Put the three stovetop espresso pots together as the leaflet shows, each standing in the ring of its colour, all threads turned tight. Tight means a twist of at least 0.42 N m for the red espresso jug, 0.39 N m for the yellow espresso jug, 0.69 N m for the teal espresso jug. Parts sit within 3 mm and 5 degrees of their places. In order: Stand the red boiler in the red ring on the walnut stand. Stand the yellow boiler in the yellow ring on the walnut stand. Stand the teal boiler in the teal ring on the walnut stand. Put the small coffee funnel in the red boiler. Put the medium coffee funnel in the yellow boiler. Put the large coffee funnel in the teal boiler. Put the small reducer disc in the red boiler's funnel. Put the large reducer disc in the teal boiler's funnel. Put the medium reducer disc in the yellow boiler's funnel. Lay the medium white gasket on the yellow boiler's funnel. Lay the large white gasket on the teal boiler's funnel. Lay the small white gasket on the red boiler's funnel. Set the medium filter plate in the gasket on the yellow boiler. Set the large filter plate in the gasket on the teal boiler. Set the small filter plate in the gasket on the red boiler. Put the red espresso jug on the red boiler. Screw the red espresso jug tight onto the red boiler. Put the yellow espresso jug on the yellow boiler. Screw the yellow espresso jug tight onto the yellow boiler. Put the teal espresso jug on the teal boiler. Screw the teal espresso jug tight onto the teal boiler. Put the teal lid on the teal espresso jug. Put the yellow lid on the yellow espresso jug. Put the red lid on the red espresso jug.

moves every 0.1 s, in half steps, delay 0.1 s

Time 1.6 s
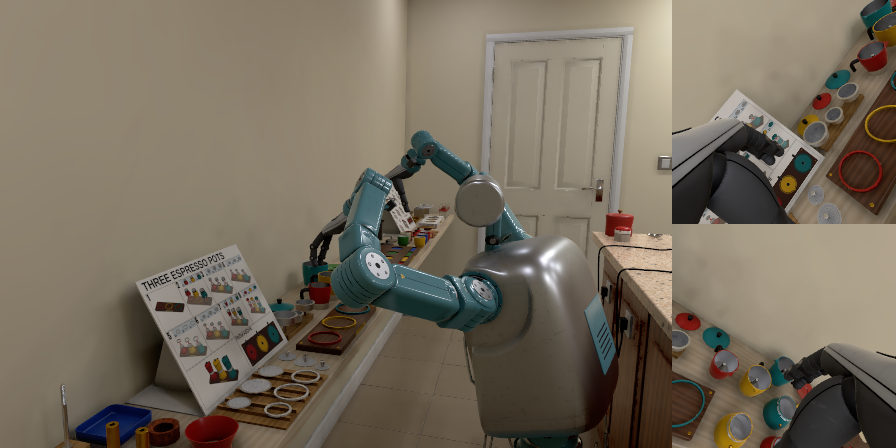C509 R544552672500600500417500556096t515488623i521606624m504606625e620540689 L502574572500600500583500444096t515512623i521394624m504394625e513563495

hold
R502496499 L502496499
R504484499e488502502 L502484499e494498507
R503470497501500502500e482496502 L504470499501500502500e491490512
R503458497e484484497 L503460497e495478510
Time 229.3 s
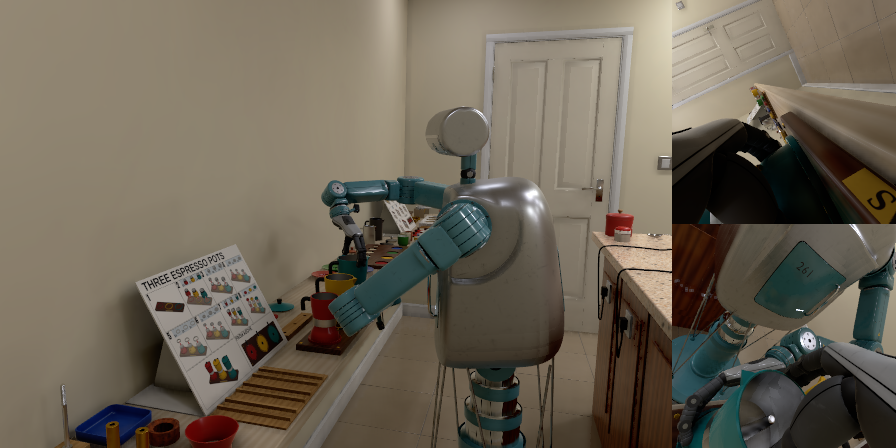C509 R515591662499600499541499409089t514494625i525598626m507598626e566542711 L516625661424534556441500419086t515504625i524402625m506404625e512596549

R498504501502600499500
R498504501500610500500e587488534
R499504503500610500500
R499504503500600500500t503538501
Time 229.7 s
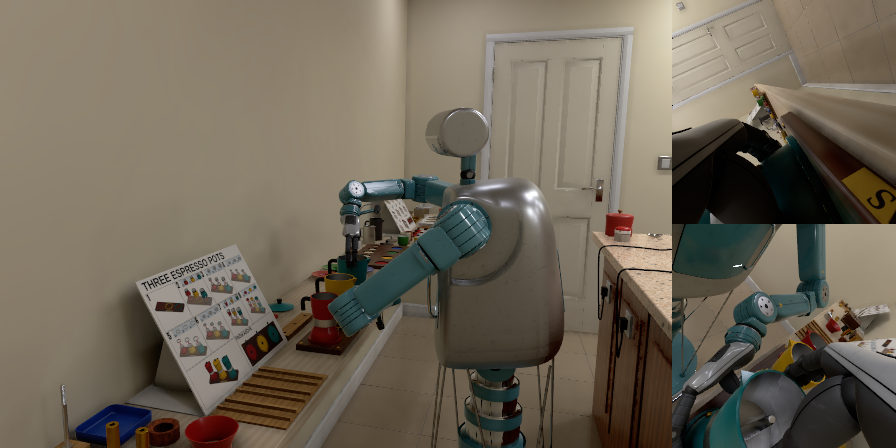C509 R515591662499600500477500403089t513494625i525598626m507598626e580541718 L516625661424534556441500419086t515504625i524402625m505404626e511596549

R499504503500590500500
R499504503500586500500
R499504503500584500500t504538501i496476501e513484502
R499504503500582500500
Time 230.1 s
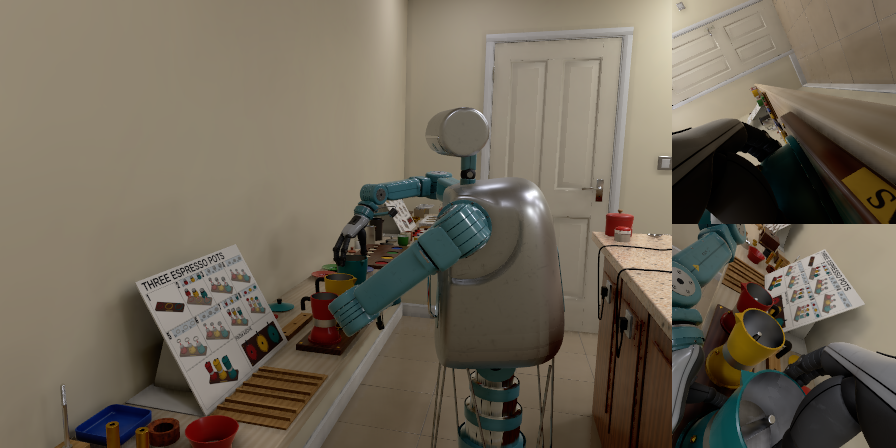C509 R515592662499600500420500440089t514495625i525598626m507598626e591539720 L516625661424534556441500419086t515504625i524402625m505404626e511596549

R499504503501586497500
R499504503501594497500
R499504503500600500500
R499504504500606500500
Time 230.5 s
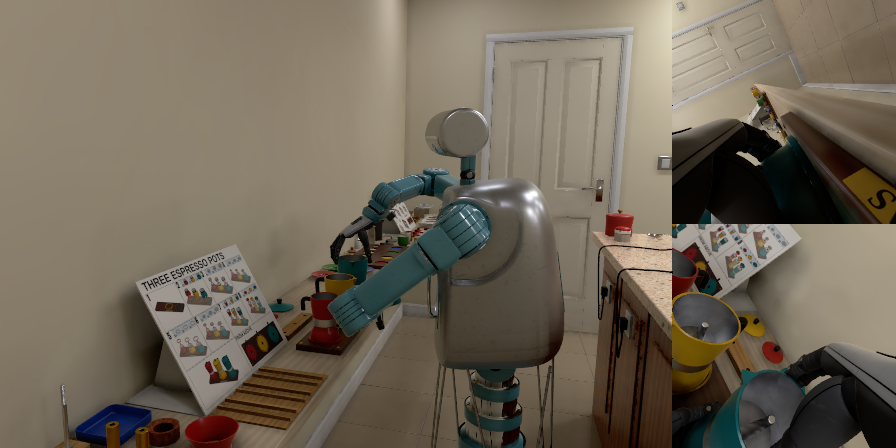C509 R514592662500600500400500499089t515494625i524598625m506598626e586536719 L516625661424534556441500419086t515504625i524402625m505404626e511596549

R499504504502612499500
R499504503501614497500e390482438
R499504503501606497500e408468434
R501504502502588499500e432454437
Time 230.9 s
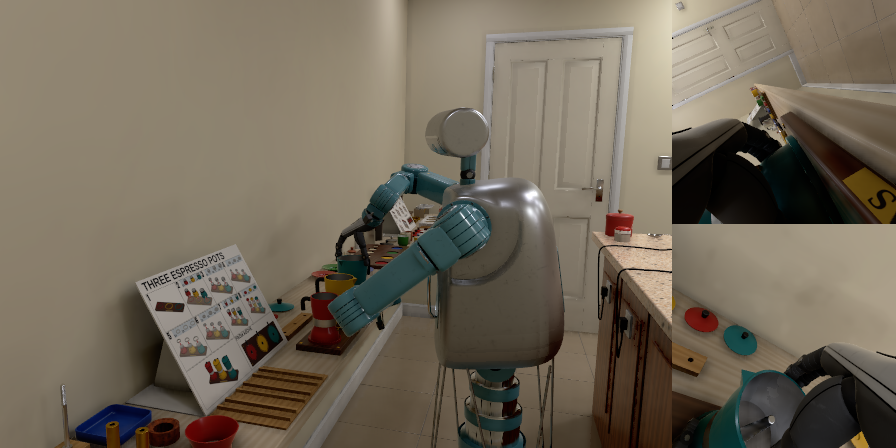C509 R514592662500600499430500571089t515494625i523597625m506598626e565532709 L516625661424534556441500419086t514504625i524402625m506404626e512596549

R501504502502564499500t501523503i499486502m500489500e460452449
R499502504502532499500t500504501i500498500m500498500
R499496504499504498500t500499500i500501500m500501500e503474490
R501484502499480498500i500502500m500502500e520466503 Lt504458498
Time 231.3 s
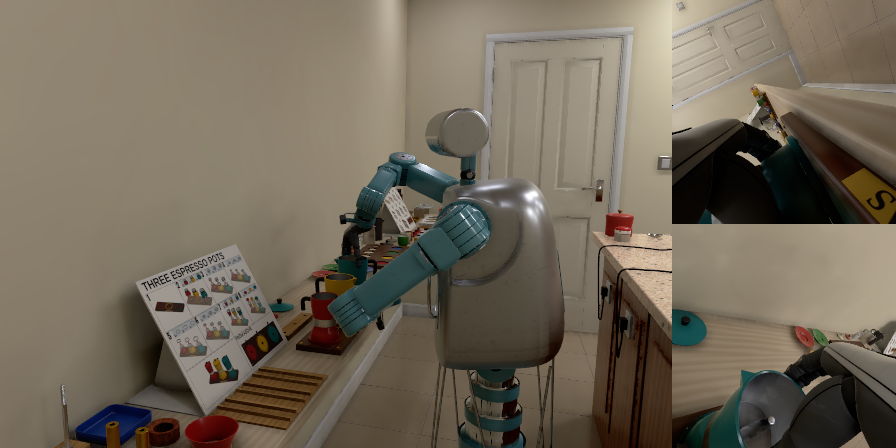C509 R514592662500600500470500595090t515492624i524598625m506598626e555524699 L516625661424534556441500419086t514504625i524402625m505404626e511596549

R502472499500452500500t500501500i500502500m500503500e541474523
R502472499498418501500t499500500i500502500m500503500e569502554
R500478500498394501500t500497499i500505499m500506500
R503490501498384501500i500505499
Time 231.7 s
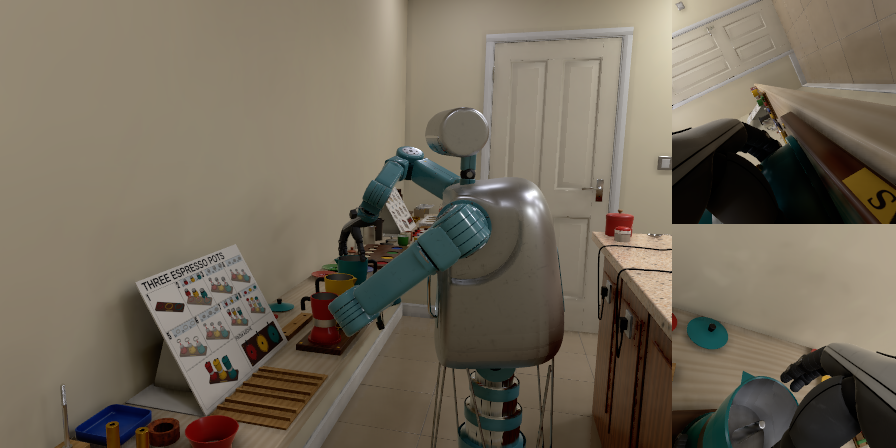C509 R515587662501600499439501580094t515492624i524600625m506601626e564520704 L516625661424534556441500419086t515504625i524402625m506404626e512596549

R500498500501384502500
R500500500499392503500i500502500m500502500e596544546
R501500502498398501500t500499500
R499500503498406501500
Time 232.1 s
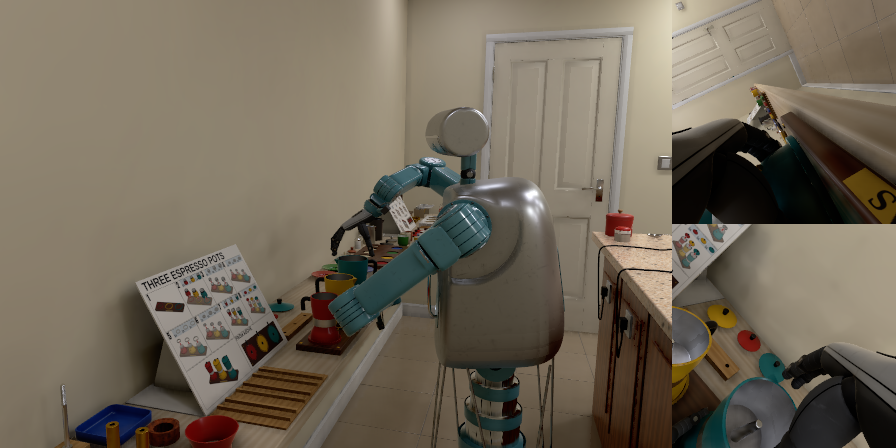C509 R515586662501600500400501508096t515488623i524606624m506605626e585528717 L516625661424534556441500419086t515504625i524402625m506404626e511596549

R497498503499412503500
R498500501498416501500e508508504
R498500501498416501500
R498500501500416500500
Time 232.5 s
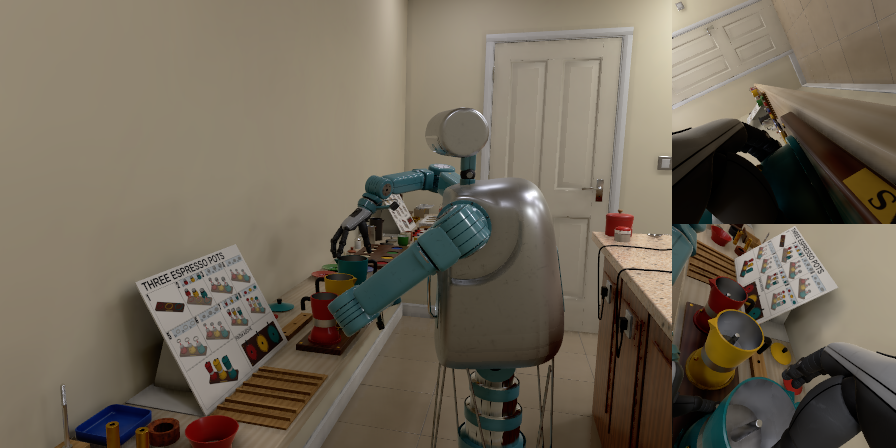C509 R515586662501600500417500444096t515488623i524604625m506606626e592533719 L516625661424534556441500419086t516504625i524402625m506404626e511596549

R499502503500412500500e454508491
R498502501500398500500
R500500500500386500500
R500500500498382501500e405508462
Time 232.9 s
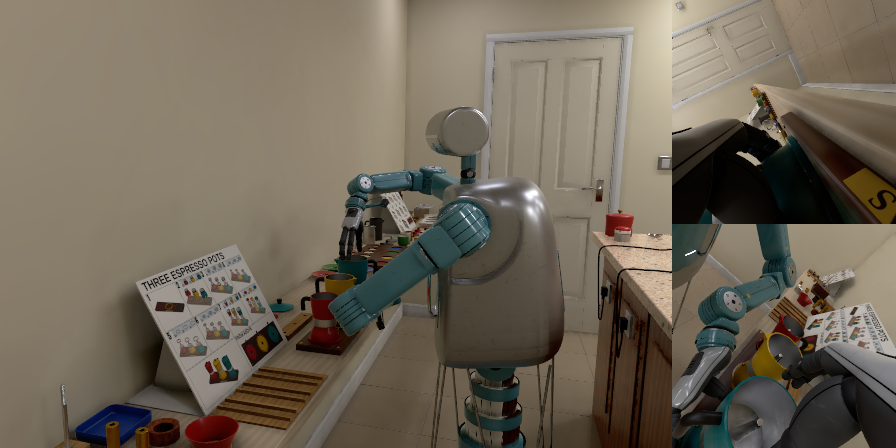C509 R515586663500600500470500405096t515488623i524604625m506606626e582535718 L516625661424534556441500419086t516504625i524402625m506404626e512596549

R500500500500382500500
R499500498501382502500e407498444
R497504499503392501500
R498514501502416499500
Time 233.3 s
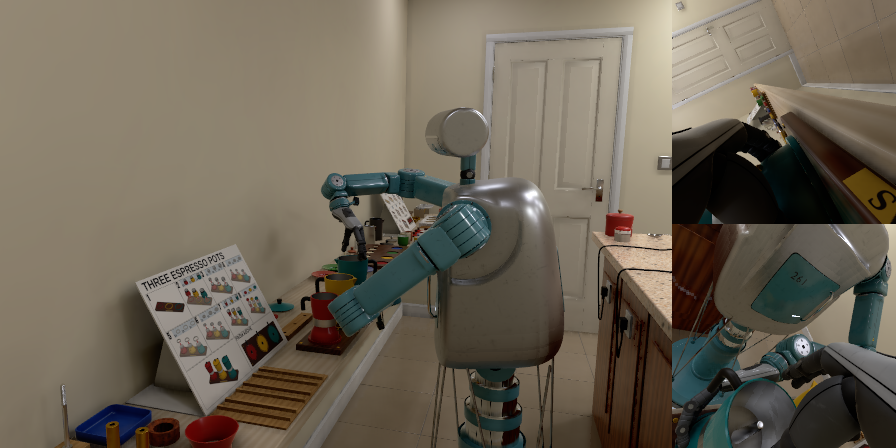C509 R515586662500600499554499416096t515488623i524604625m506606626e563536708 L516625661424534556441500419086t516504625i524402625m506404626e511596549

R501524502502446499500e464504471
R501532502503474501500
R501528502t500506501i500495500m500496499
R501520502t500512501i500490500m500490499
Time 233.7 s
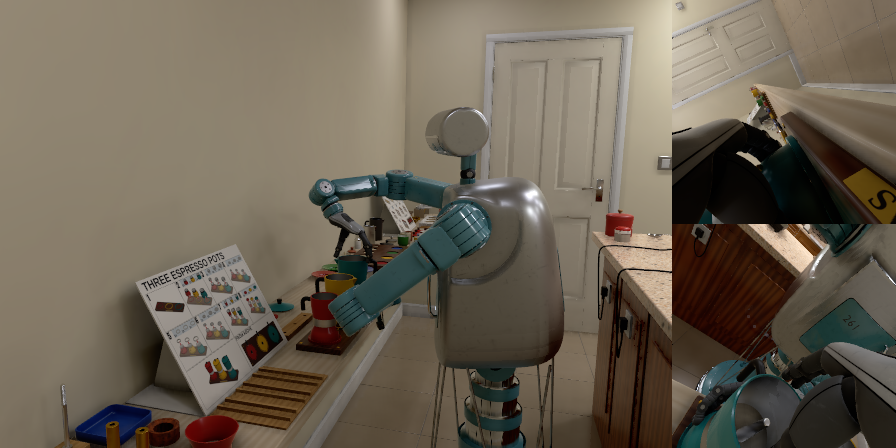C509 R515590662500600499585499447096t515488623i524604625m506606626e554537702 L516625661424534556441500419086t516504625i524402625m506404626e512596549

R498510501t500513502i500497501m500489500
Rt500506502i500499500m501500500
Rt500510504i500499501m500500501
Ri499494502m500498501
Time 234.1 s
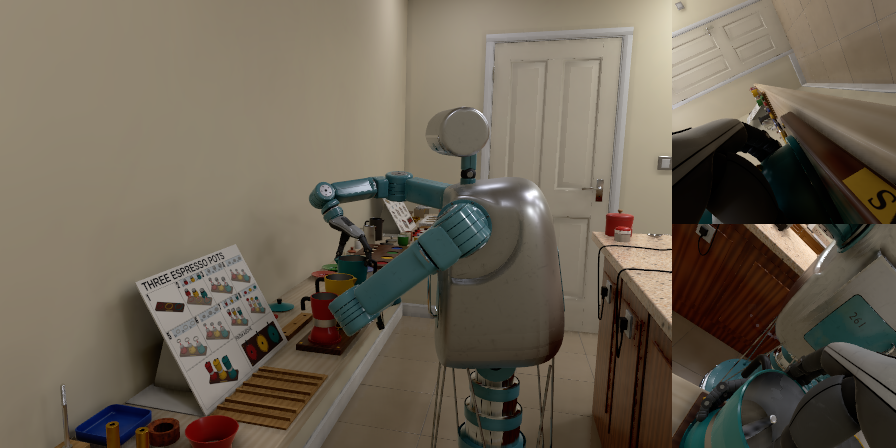C509 R515592662500600499585500448095t516493624i524604625m506601625e554538702 L516625661424534556441500419086t516504625i524402625m506404626e512596549

Rt499504501i499495501m500499500 Lt502458498
R501506502502508499500t499505501i500495501m500499500
R500506500502528499500
R502506499500554500500t500510502i500494502m500495501
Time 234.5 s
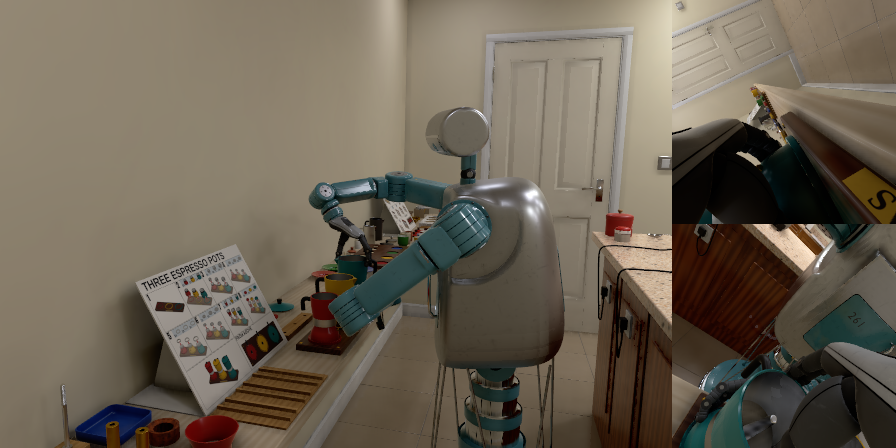C509 R515592662500600499584500446094t515493624i524602625m506601625e554539702 L516625661424534556441500419086t515504625i524402625m506404626e512596549

R502506499500584500500t502511502i499494502m500494500e557502545
R500506500500608500500t502512502i498493502
R498506501500616500500t502513502i498490502e592494554
R499506503500616500500
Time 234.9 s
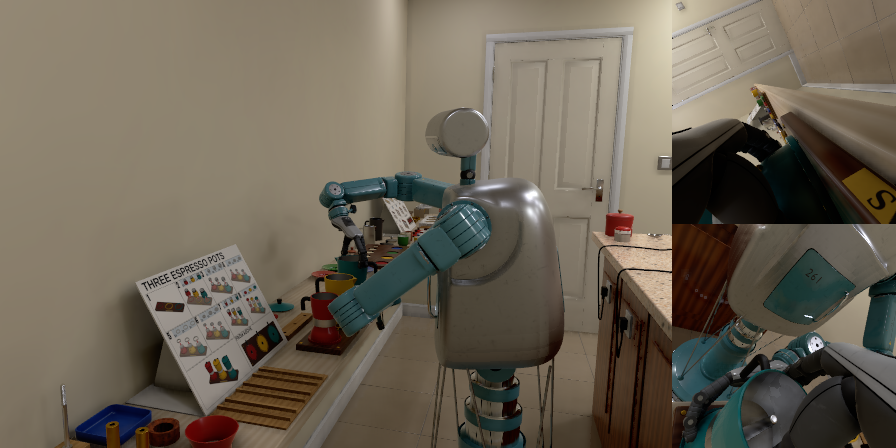C509 R515592662500600500542500409093t515493624i525603625m506599625e565539710 L516625661424534556441500419086t515504625i524402625m506404626e511596549

R499506503500616500500t501514502i498489502m500494500
R498506501500612500500t501515502m500493500e583490529
R498506501498598501500t501516502m500492500e564476517
R499506503498586501500
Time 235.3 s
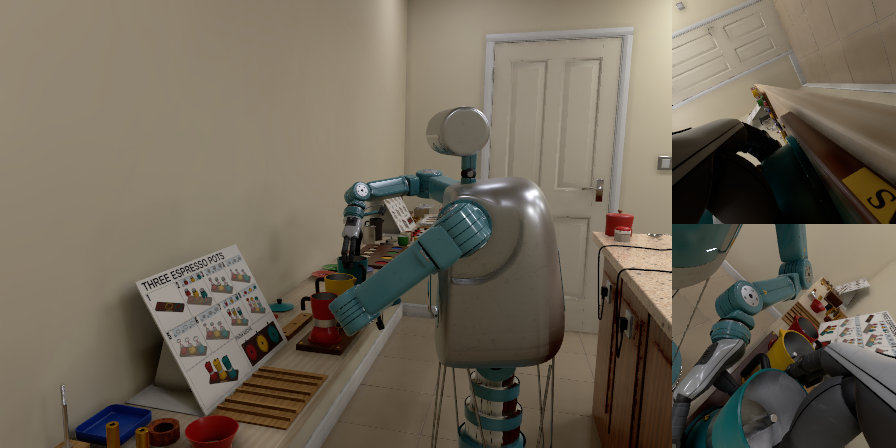C509 R515593662501600500460501408091t516495624i524601625m506599625e584537718 L516625661424534556441500419086t515504625i524403625m506404626e511596549

R499506503500580500500t500519503i498489503m500492501
R499506503500580500500e516476498
R499506503500578500500t500520503i498487503m500490501
R499508503499580498500t500522502i498485503
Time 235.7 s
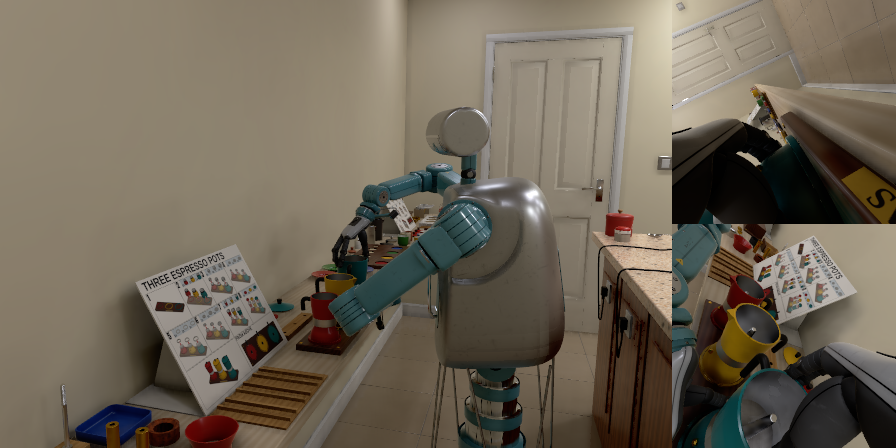C509 R515592662500600500415500447092t516494625i525603625m507599626e591532719 L516625661424534556441500419086t515504624i524402625m506404626e511596549

R499508504499586498500t500524502i498485503
R499508504502590499500
R499510503502598499500t500525502i497485503m500489500e417470464
R499510503499610498500t500526502i497484503m500488500e399462450
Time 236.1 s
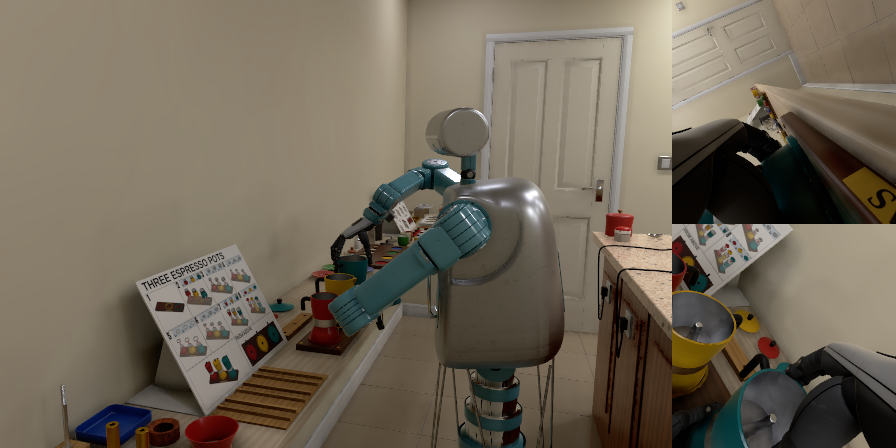C509 R515593662500600499400500506090t516495625i525601626m507599626e585529717 L516625661424534556441500419086t515504624i524402625m506404626e511596549

R499510504499616498500t500528502m500487500e389472434
R499510504501616497500t501529502i498483503e394484430
R499510504501602497500e415492435
R501510504501582497500t501526502i498485503m500488500e439502450
